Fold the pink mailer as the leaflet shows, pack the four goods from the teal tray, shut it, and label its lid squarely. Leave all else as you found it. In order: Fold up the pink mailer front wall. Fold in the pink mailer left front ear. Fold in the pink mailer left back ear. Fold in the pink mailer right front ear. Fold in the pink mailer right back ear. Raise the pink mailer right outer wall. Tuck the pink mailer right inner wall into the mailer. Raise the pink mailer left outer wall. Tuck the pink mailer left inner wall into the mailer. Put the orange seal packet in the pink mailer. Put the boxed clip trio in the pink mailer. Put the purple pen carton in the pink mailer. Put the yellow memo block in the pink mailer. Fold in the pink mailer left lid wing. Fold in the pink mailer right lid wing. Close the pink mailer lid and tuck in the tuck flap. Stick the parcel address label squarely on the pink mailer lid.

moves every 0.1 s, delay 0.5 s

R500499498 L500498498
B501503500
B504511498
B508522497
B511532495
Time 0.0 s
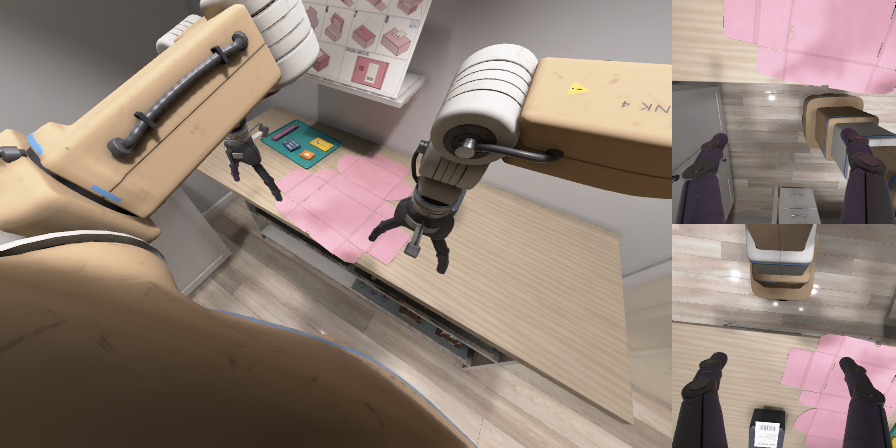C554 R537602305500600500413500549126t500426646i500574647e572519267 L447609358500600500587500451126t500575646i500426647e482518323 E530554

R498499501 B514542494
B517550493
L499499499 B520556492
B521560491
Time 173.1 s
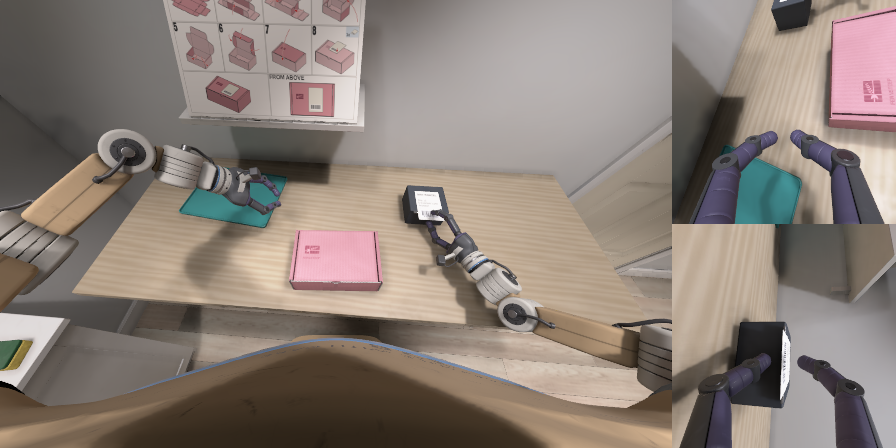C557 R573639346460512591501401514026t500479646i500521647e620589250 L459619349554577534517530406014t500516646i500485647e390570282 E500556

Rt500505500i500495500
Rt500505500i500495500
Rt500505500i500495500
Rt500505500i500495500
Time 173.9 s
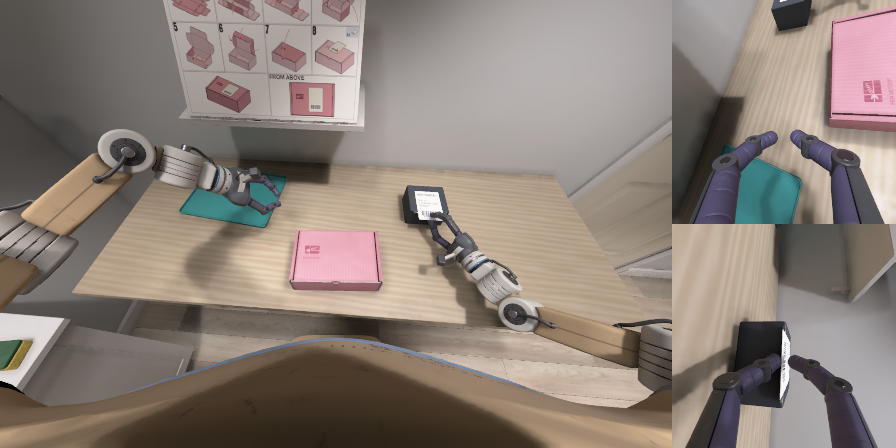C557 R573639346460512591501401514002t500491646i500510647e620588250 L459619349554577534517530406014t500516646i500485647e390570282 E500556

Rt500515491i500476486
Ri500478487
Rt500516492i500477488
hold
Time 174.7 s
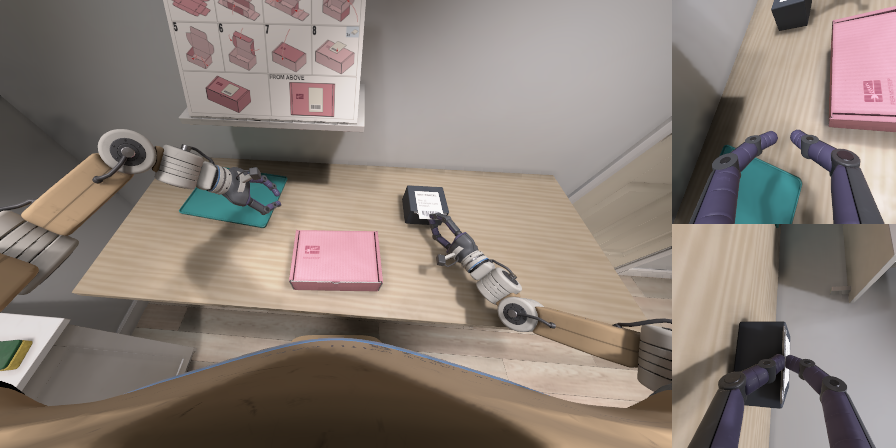C557 R573639346460512591501401514000t500495645i500506646e620588250 L459619349554577534517530406014t500516646i500485647e390570282 E500556

R499480491
R499479490
R498479485e513486496
R498479475
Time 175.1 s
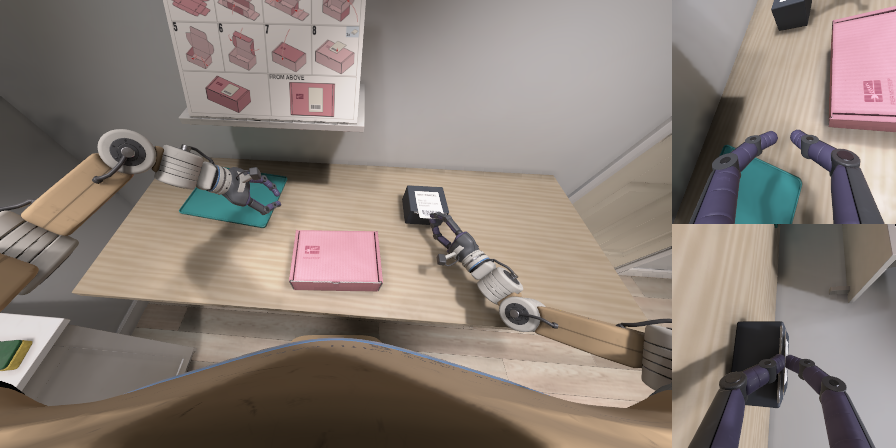C557 R573636345460513591501401514000t500495645i500507646e622587249 L459619349554577534517530406014t500516646i500485647e390570282 E500556

R492482469501499500500
R482485469501498500500
R469488478501497500500
R456493490500496501500
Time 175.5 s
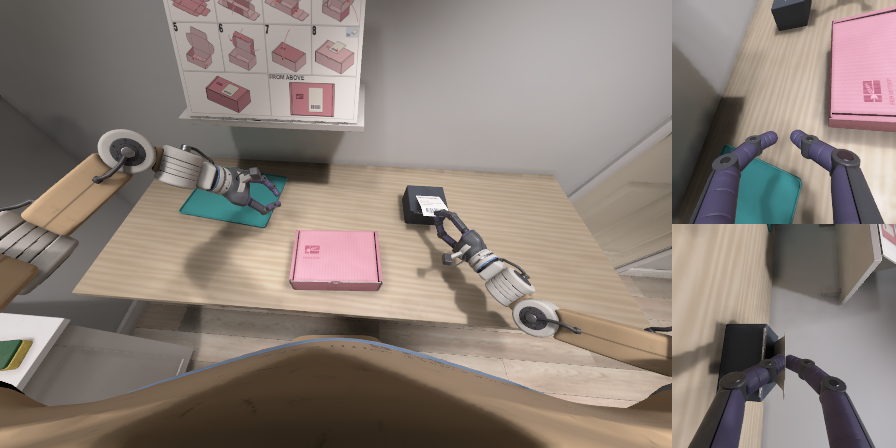C557 R573628340460513591501401514000t500495645i500507646e627581247 L459619349554577534517530406014t500516646i500485647e390570282 E500556

R447497499500494501500
R444498503501494500500e477523516
R444499503501494500500e474522518
R445499503500495500500
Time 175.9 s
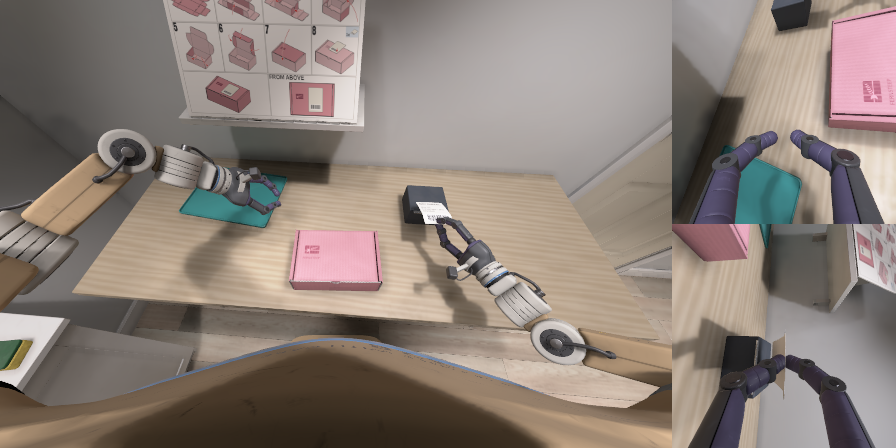C557 R563622329457512590500401514000t500495645i500507646e630579243 L459619349554577534517530406014t500516646i500485647e390570282 E500556

R445499503499495500500
R446498503500495499500
R446499502500494499500
R447499503500494500500e466513519
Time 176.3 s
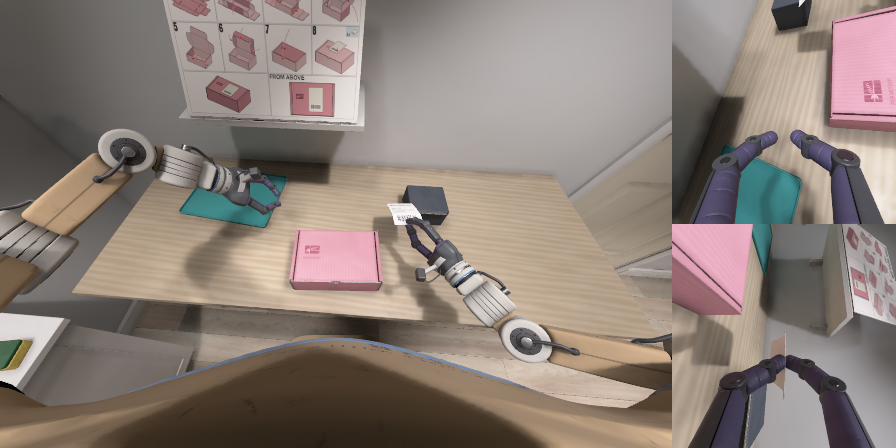C557 R540622330450512586500401513000t500495645i500507646e621588248 L459619349554577534517530406014t500516646i500485647e390571282 E500556

R447499503500495500500e464511519
R448498503499495500500
R459498502499496500500
R481499500500498500500
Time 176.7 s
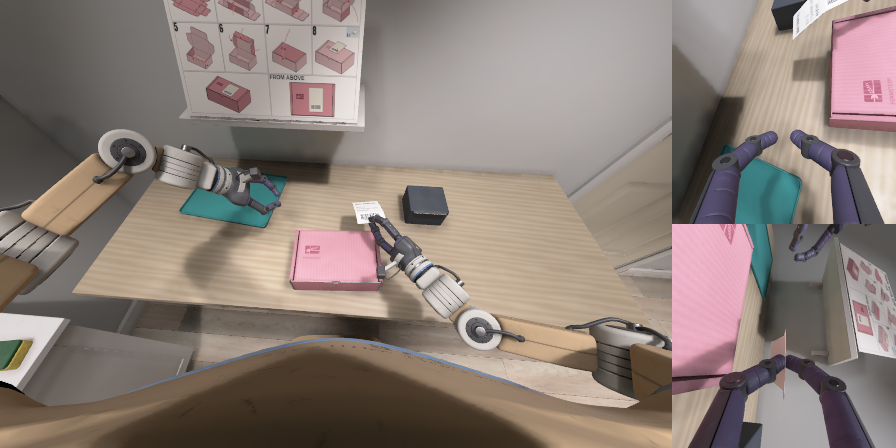C557 R519622332445512582498401513000t500495645i500507646e607597254 L459619349554577534517530406014t500516646i500485647e390571282 E500556

hold
hold
R502498499
hold
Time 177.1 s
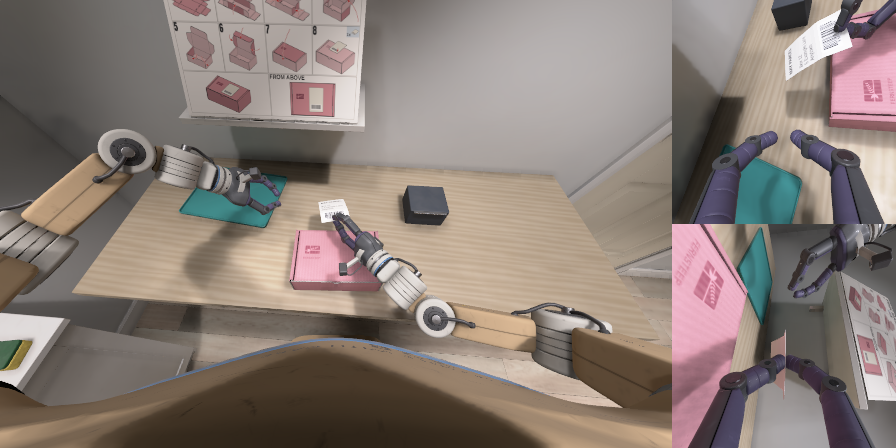C557 R497622333439512578498401513000t500495645i500507646e592601260 L459619349555577534517530406014t500516646i500485647e391570282 E500556

hold
R503498500
hold
hold
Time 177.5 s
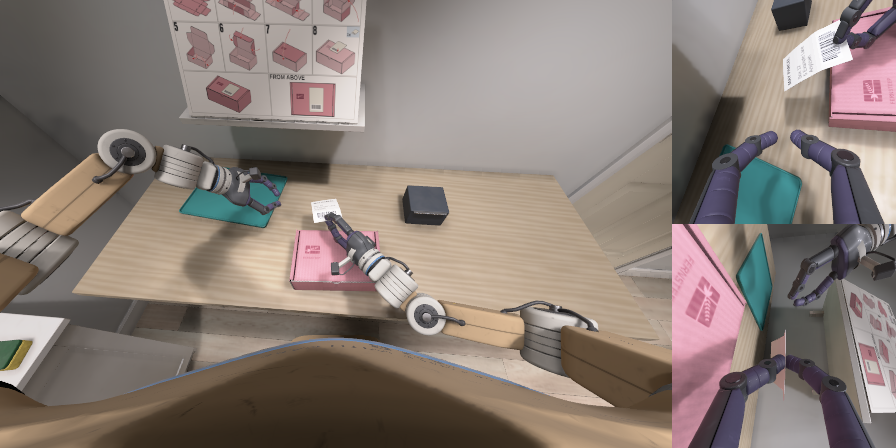C557 R496622333439512578497401513000t500495645i500507646e590602260 L459619349555577534517530406014t500516646i500485647e390570282 E500556

hold
B497501497
B486504486
B471509471
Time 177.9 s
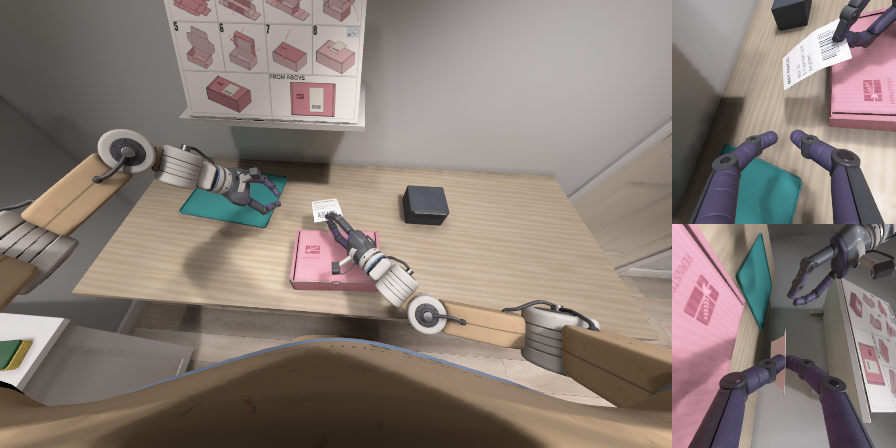C557 R497622333439512578497401513000t500495645i500507646e591601260 L459619349555577534517530406014t500516646i500485647e390570282 E500556

B458513459
B453514453
B452515453
B461512461
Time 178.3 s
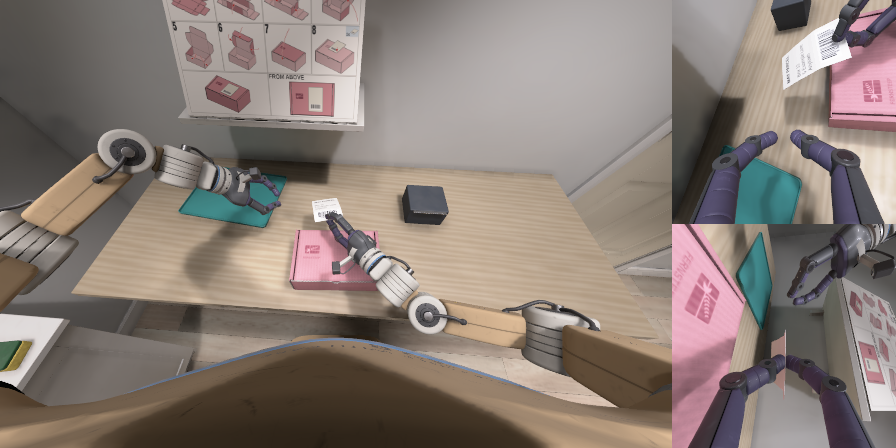C557 R497622332439512578498401514000t500495645i500507646e591601261 L459619348555577534517530406014t500516646i500485647e390570280 E500556

B474508475
B489503489
hold
hold
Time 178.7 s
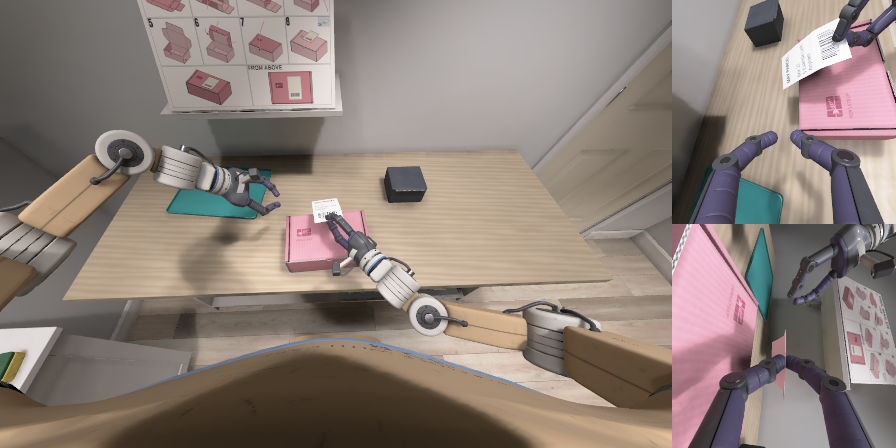C556 R497622333439512578498401513000t500495645i500507646e591602261 L459619349555576534517530406014t500516646i500485647e390571282 E500556

hold
hold
hold
hold
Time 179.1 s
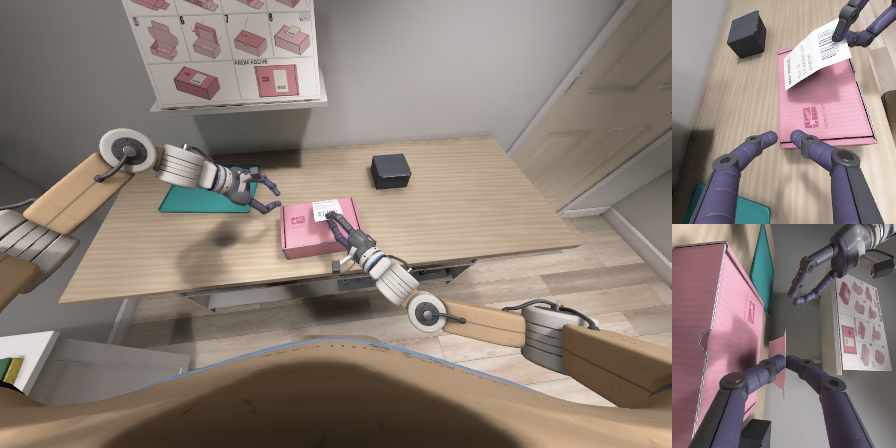C557 R497622334439512578498401514000t500495645i500507646e591601261 L459619350555577534517530406014t500516646i500485647e391570282 E500556

hold
hold
hold
R500503498 L515502502
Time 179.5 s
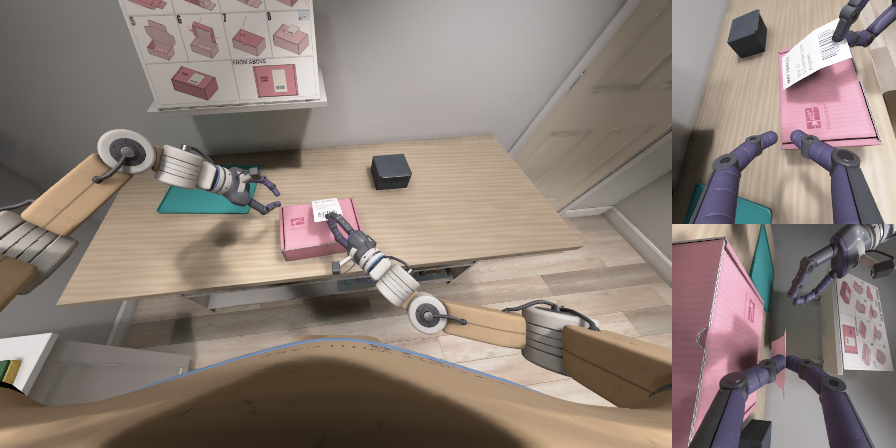C557 R497622333439512578497401513000t500495645i500507646e591601260 L459619349555577534517530406014t500516646i500485647e390571282 E500556

R499508498 L528506507
R499510498 L534508509
R499510498 L534508508
R499510498 L534508508
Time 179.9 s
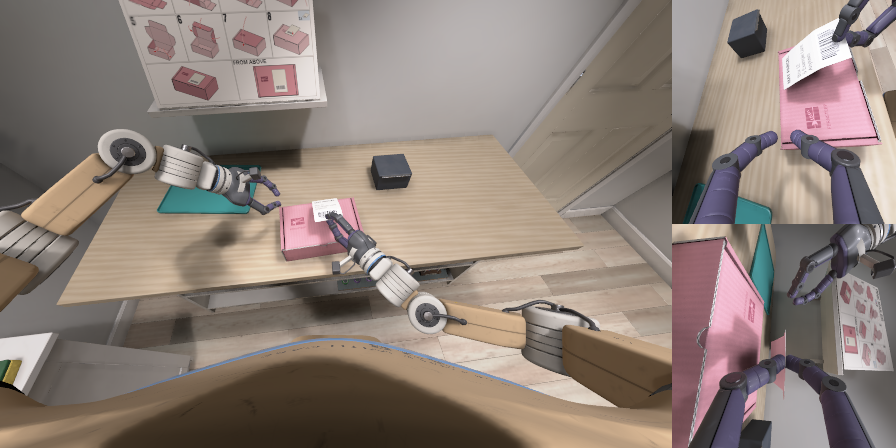C557 R497622333439512578497401513000t500495645i500507646e591601260 L459619349555577534517530406014t500516646i500485647e390570282 E500556

R500508499499500500500 L534508508
R500505500496500499500 L534507508
R500503500492500499500 L531507507
R500502499488500498500 L520504504
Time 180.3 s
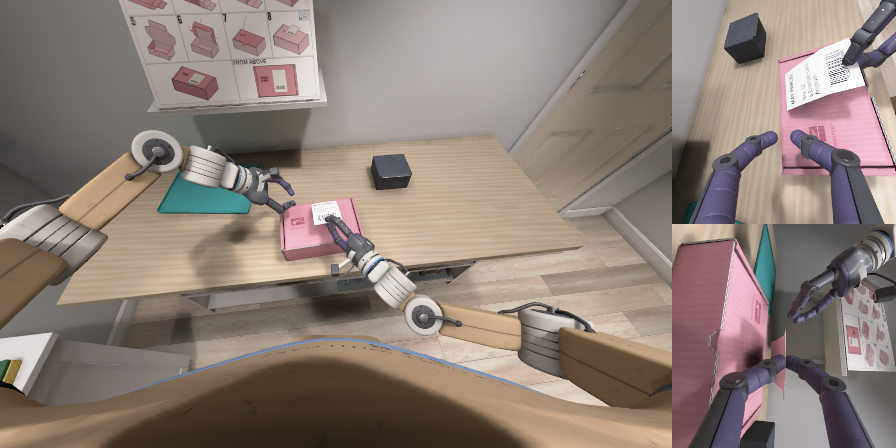C557 R496626333439512578498401513000t500495645i500507646e589602259 L472623353555577534517530406014t500516646i500485647e400573287 E500556

R501501499485500497500 L508501500
R500501499484500497500 L503505498
R499501499485500498500 L504511497
R500500499491500499500 L505514497
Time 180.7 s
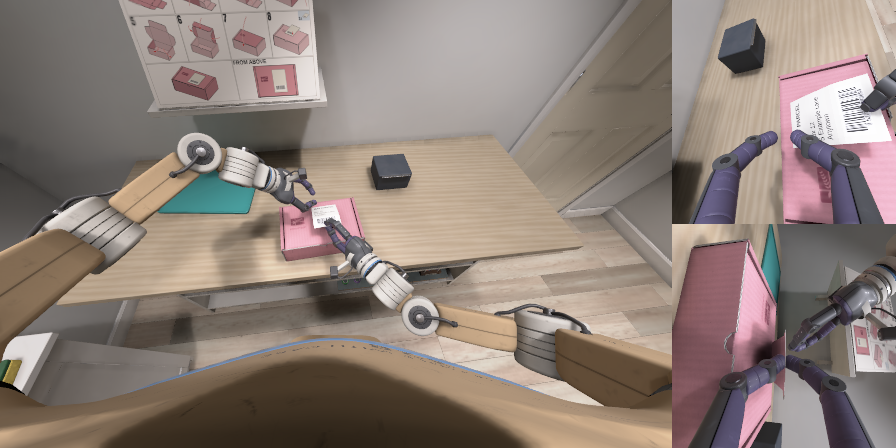C557 R495630333439519577497402522000t500495645i500507646e588602259 L487627357555577534516530406014t500516646i500485647e413574292 E500556

R501499499497500499500 L505514497
L504511497
L502507498
L500506498
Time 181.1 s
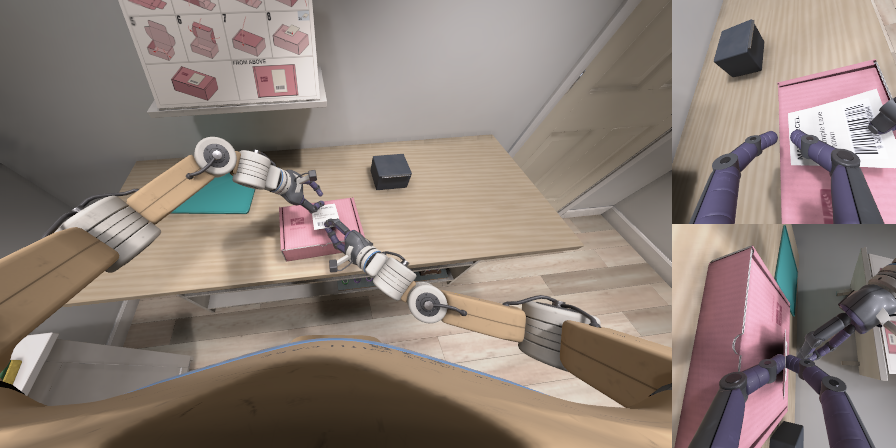C557 R496631333440536571493409540000t500495645i500507646e591600263 L489630357555577534516530406014t500516646i500485647e415575292 E500556

L499507499
Lt500503501
Lt500505502
hold
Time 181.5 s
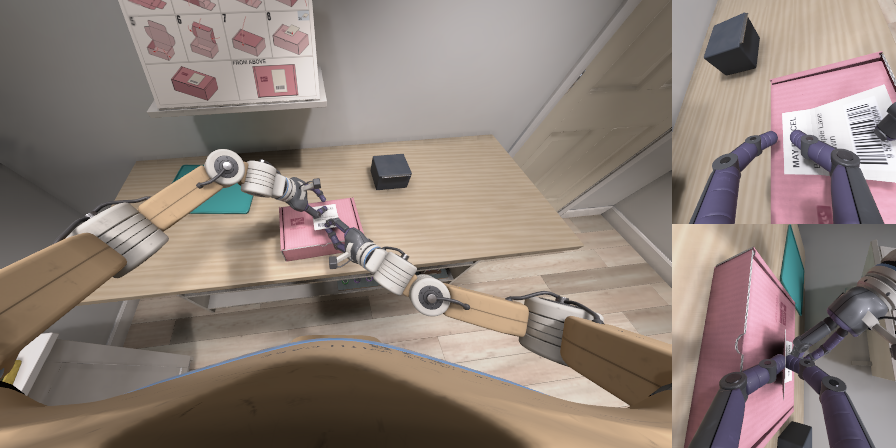C557 R496632333440539571493410543000t500495645i500506646e591600264 L491635357555576534517530406012t500514645i500485647e417577291 E500556

L498504499t500507503
L498499499t500508504
R500499499499500500500 L498493498t500509504
R499499500493500499500 L499489494
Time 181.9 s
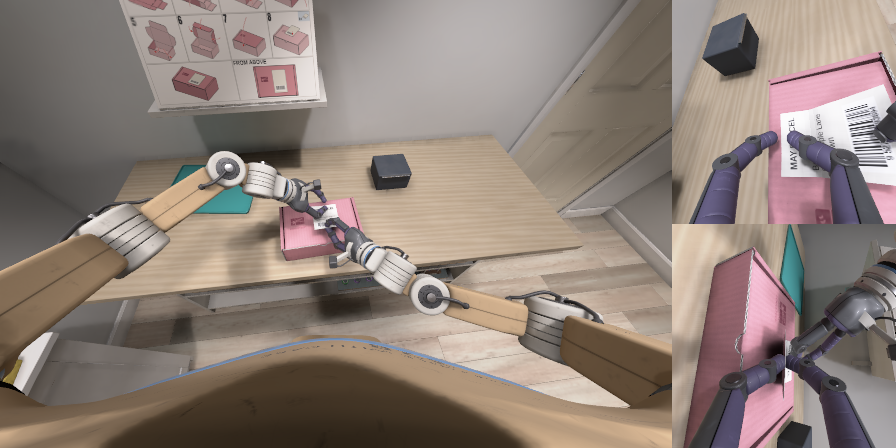C557 R496632333440538570493410543000t500495645i500506646e591600264 L491635357555576534517530406010t500511644i500485647e417577291 E500556

R499499501487500498500e502490517 L501487489
R499499502484500497500 L503491483t500498499
R500500503483500497500 L503496480t500496498
R499500502483499497500 L502502484e494504495
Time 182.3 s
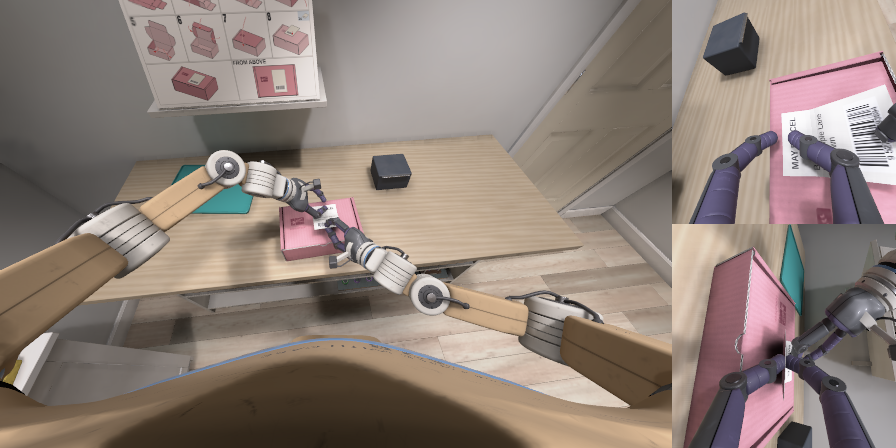C557 R496632333440540570493411545000t500495645i500506646e591600263 L490634357555577534517530406017t500518647i500485647e417577291 E500556

R500500502484499497500 L502506489
R501500501489500498500 L501507496t500499500
L500508499t500499500
R500499499 L500507499
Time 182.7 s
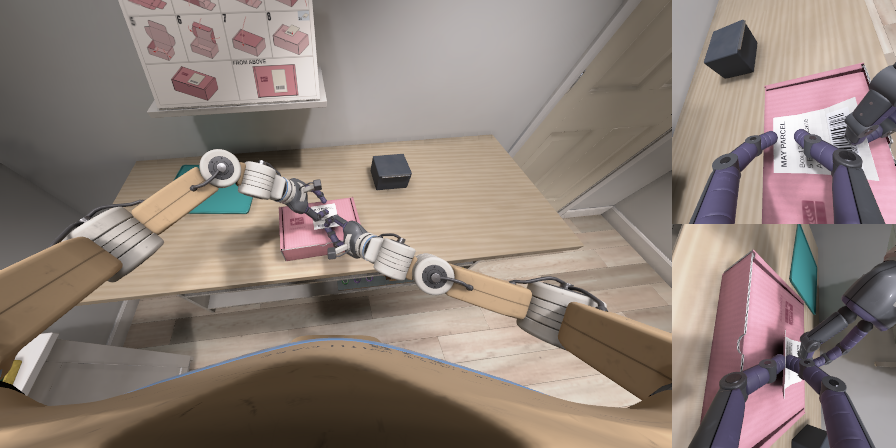C557 R495633334442557558490424564000t500495645i500506646e591596270 L491632350554577534517530406016t500517647i500485647e414579289 E500556

L500505498
L499506499
L499506500t500502501
L499506500t500503502
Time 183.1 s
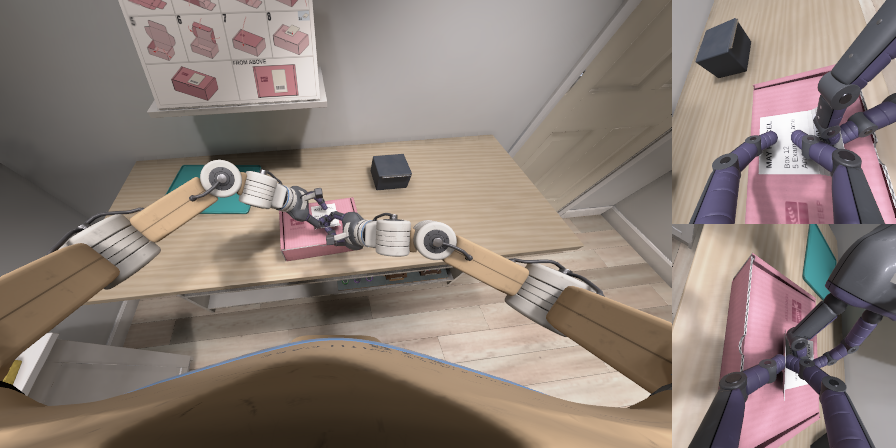C557 R496633334444565551488433573000t500495645i500506646e588594275 L492635349555576534517530406013t500515646i500485647e413580287 E500556

Lt500504502
Lt500505502
hold
Rt500511494i500483491 Lt500506503
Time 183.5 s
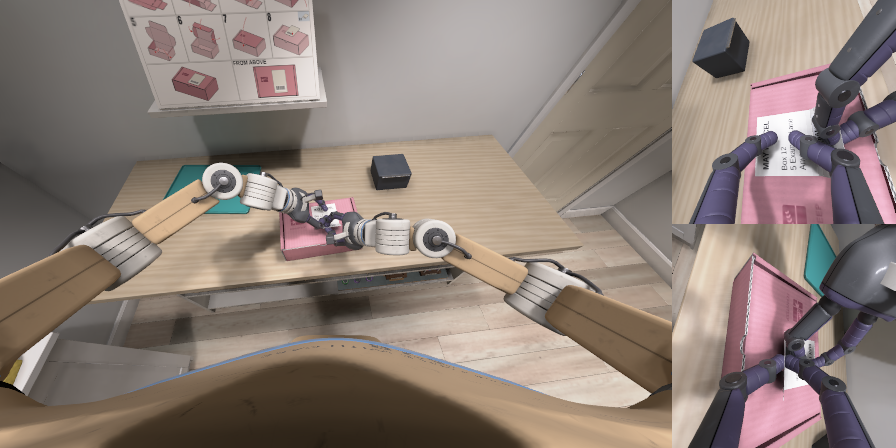C557 R495634335444565550488433573000t500495646i500506646e588594276 L492635349555576534516529406011t500513645i500485647e413581288 E500556

Rt500504498i500494497 Lt500506503
Rt500499500i500501500 Lt500507503
Rt500497500i500503500
Rt500495500i500505500 Lt500508504
Rt500491500i500510500 Lt500509504
Rt500491500i500511501
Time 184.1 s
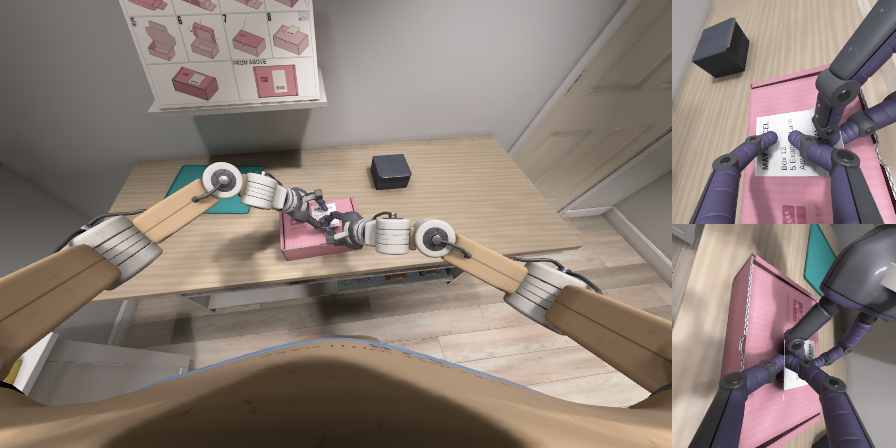C557 R495634335444565550488433573000t500494646i500506646e588594276 L492635349555576533516529406011t500513645i500485647e413581288 E500556

Rt500492500i500510501 Lt500509504
Ri500509501 Lt500510503
Rt500498499i500509502 Lt500510503
Ri500509502 Lt500510503
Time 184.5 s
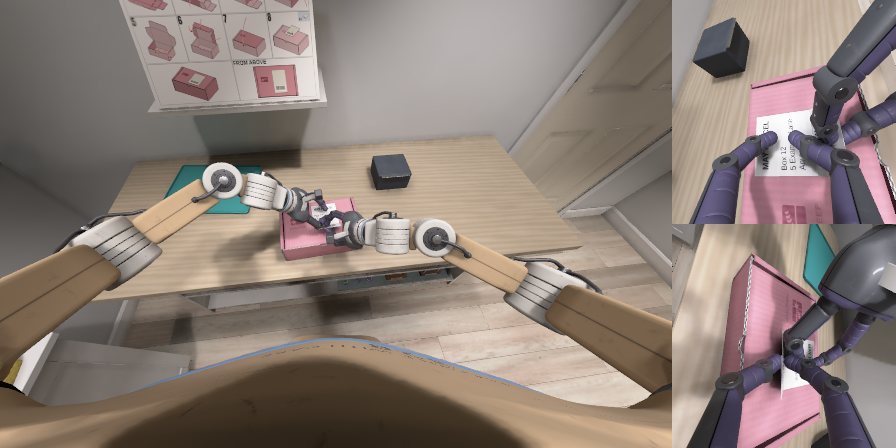C557 R495633335444565551488433573004t500488646i500509646e588594276 L492635349555576534517530406012t500513645i500485647e413581288 E500556

Rt500501499i500509503 Lt500510503
hold
R500498497t500502500i500509504 Lt500511504
R500497497t500503500i500509504
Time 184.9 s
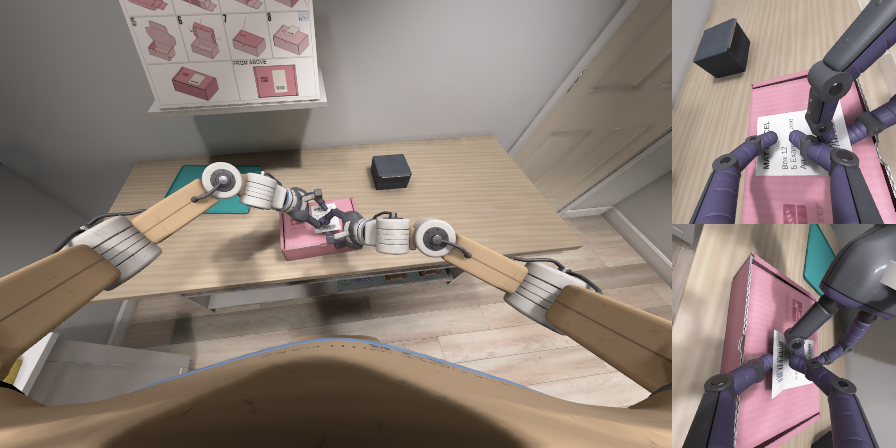C557 R495633335444565551488433573016t500481646i500514644e588594276 L492635349556576534517529406013t500514646i500485647e413581288 E500556

R500497497t500503500i500509504
R500497497
R500497496t500502499
R499497496t500502499i500507503 Lt500511503
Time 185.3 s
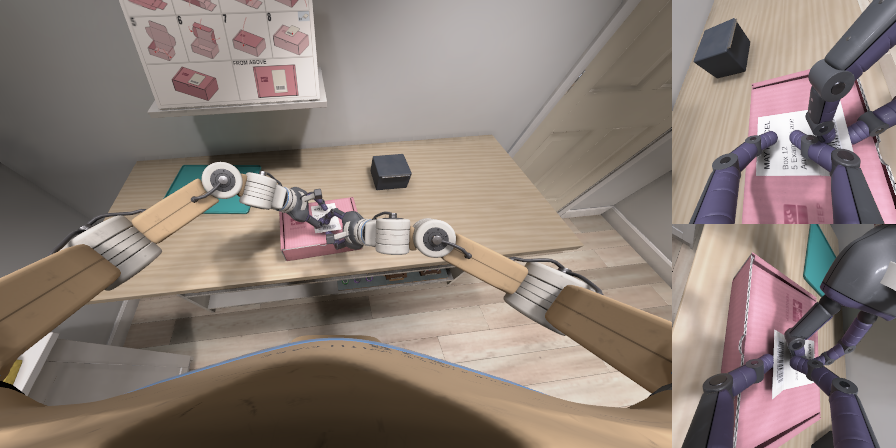C557 R496633335444565551488433573017t500481646i500515645e588594275 L492635349556576534517529406013t500514646i500485647e413581288 E500556

R500497495
R500497495i500500501
R500497495t500502499i500494498
R500497495i500492497
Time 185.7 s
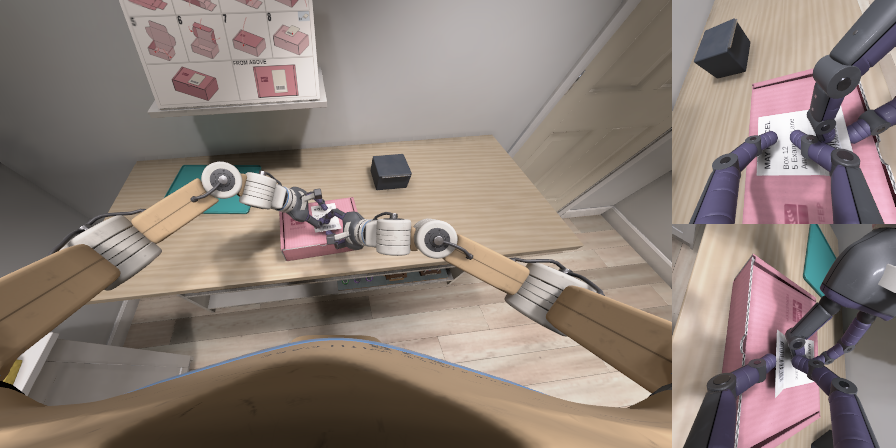C557 R496633334444565551488433573019t500484646i500519648e588594275 L492635349556576534517529406013t500515646i500485647e413581288 E500556

R502499498t500499500 Lt500511504
hold
hold
hold
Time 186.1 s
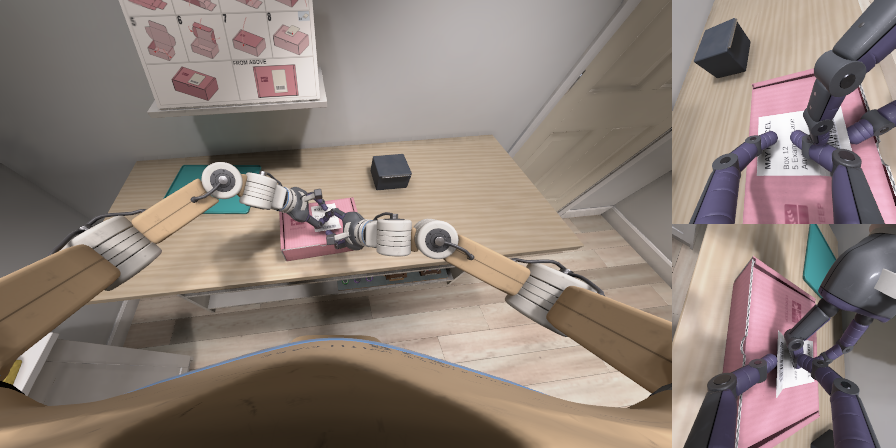C557 R495632333443565551488433573018t500485645i500520649e589594275 L492635349555576534517530406014t500515646i500485647e413581288 E500556

hold
hold
R500500499
hold
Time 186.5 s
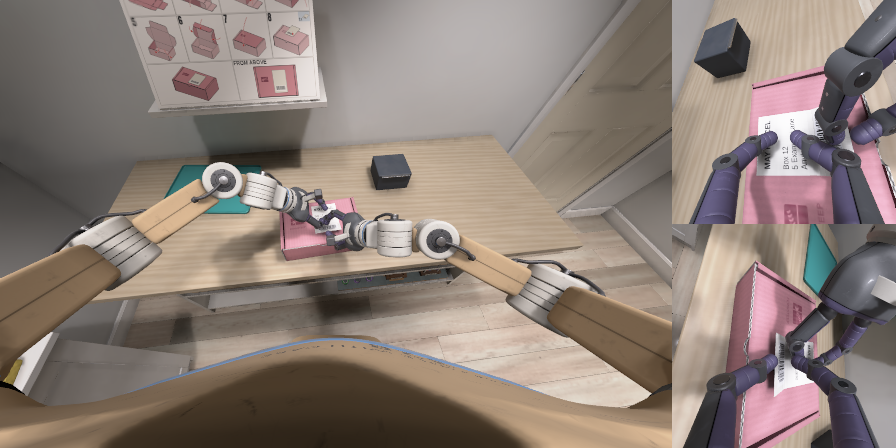C556 R496632333444565550488433573015t500484646i500516647e589594275 L492635349555576534517530406014t500515646i500485647e413581288 E500556

hold
Lt500511504
hold
Lt500510504
R501498499
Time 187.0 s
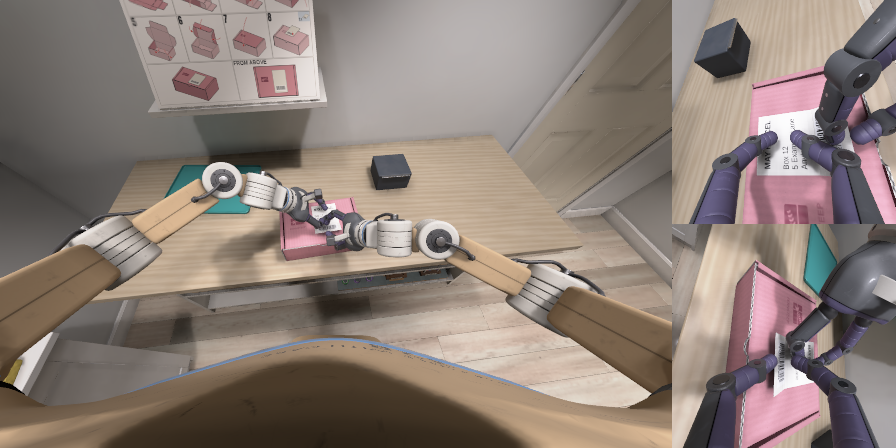C556 R496632333444565550488433573015t500484646i500516647e589594275 L492635349555576534517530406014t500515646i500485647e413581288 E500556

R501498498
R500498498 Lt500510503
R500498498
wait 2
R501497497
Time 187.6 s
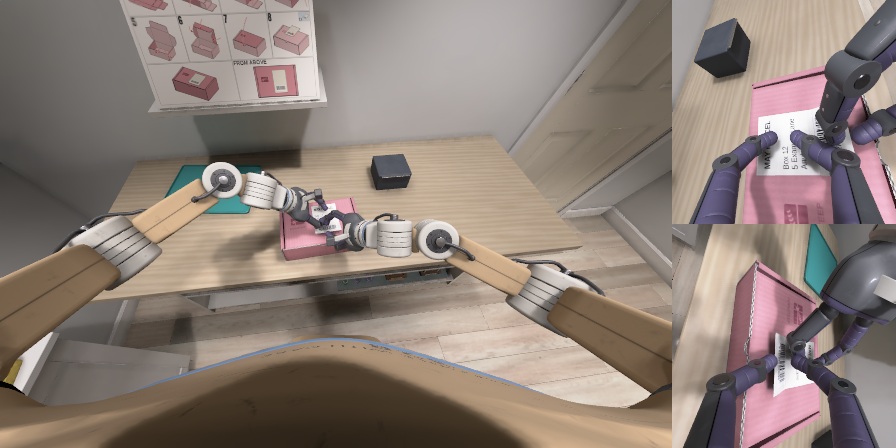C556 R496632333444565550488433573015t500484646i500516647e589594275 L492635349555576534517530406013t500515646i500485647e413581288 E500556

R501495495
R501495494
R501495494 L500506499
R502491489 L500501498
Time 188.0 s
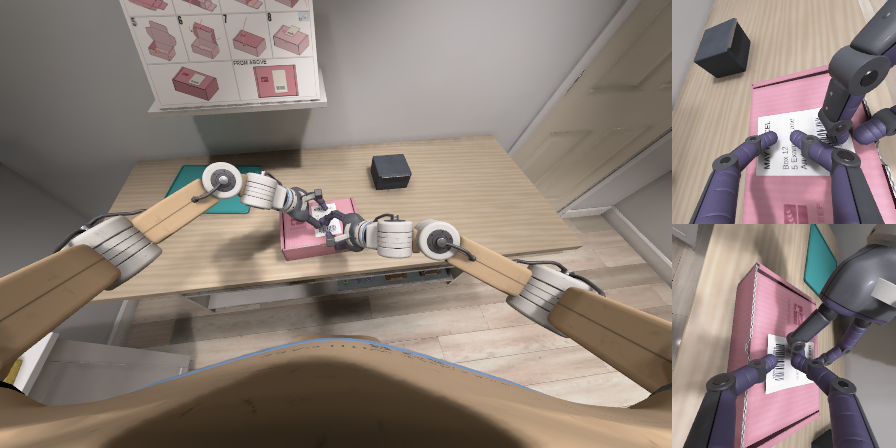C556 R496632332444565550488433573015t500484646i500516647e589594275 L492635349555576534517530406013t500515646i500485647e413581288 E500556

R504487483 L500495497
R506484480 L501490493
R509483479501499500500 L502487489
R521484482505496499500 L503489482t500495499
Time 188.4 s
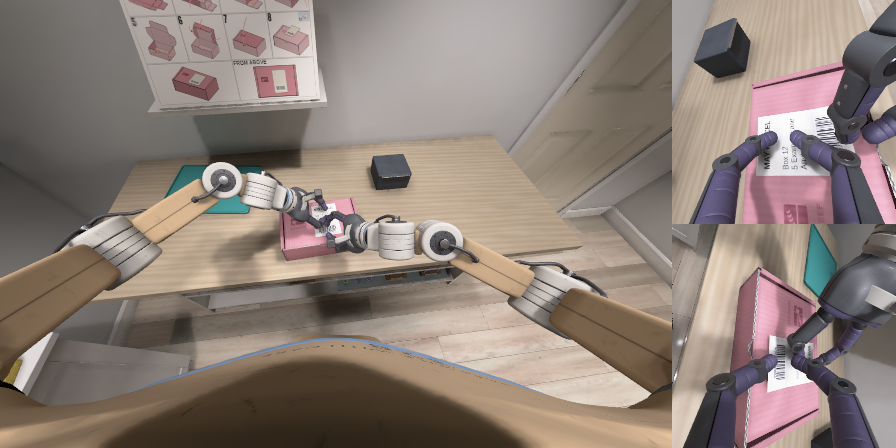C556 R496630330444565550488433573015t500484646i500516647e590594274 L492635349555576534517530406013t500515646i500485647e414581288 E500556

R534485487509492499500 L503495477t500492498
R542487492511490499500 L504501480
R546488495512489499500e553477478 L503507486t500496498
R546488497512489499500 L501510493
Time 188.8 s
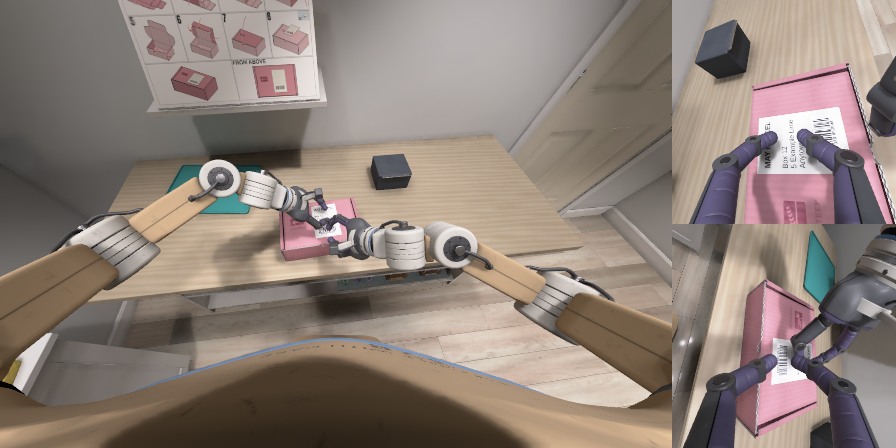C557 R499624322443565550487433573015t500484646i500516647e593595271 L492632347555577534517530406023t500524649i500485647e412580287 E500556

R543489497512490499500 L500511497
R526492497508494500500 L500509498
L499507498
L498508499
